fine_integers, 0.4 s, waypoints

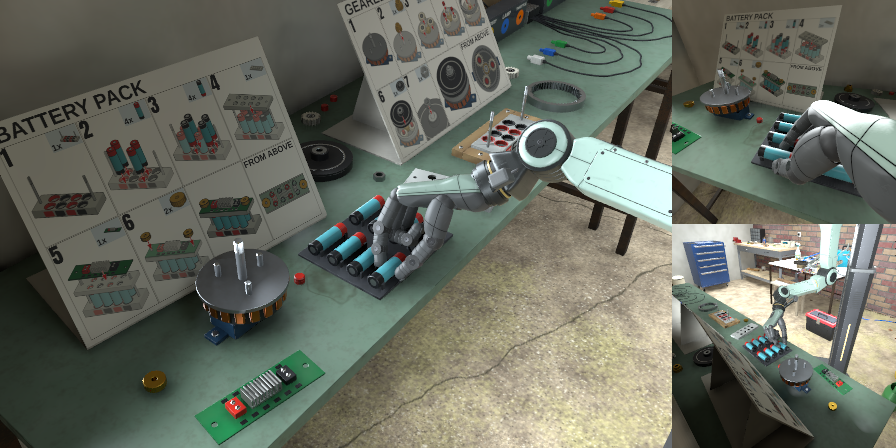R 203 421 23, -46 35 -82, 52 85 7, 4, tips 20 41 149, 21 77 150, 8 52 84, -14 48 74. Base. Camera -537 393 642, 79 12 -60, 14 -99 -1
20289,42147,2343,-6696,-24637,-3061,438,1970,4079,14888,2105,7677,14982,847,5176,8352,-1357,4834,7380,0,0,0

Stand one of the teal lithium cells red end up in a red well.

20292,42160,2936,-6680,-24645,-3083,0,2065,5398,14499,2258,6590,14703,851,5163,7713,-1357,4950,6903,-2,0,1
